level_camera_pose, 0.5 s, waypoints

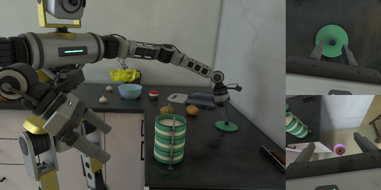R -76 240 411, 76 65 9, 12 0 -99, 110. L 436 421 993, 27 94 -20, -56 -1 -83, 50. Base. Camera 478, 1 31 95, 100 -3 0
R481560353576565509512500401110 L609605498527594480444499417050 B500500500

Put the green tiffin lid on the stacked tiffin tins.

L610613498528594480444499417050
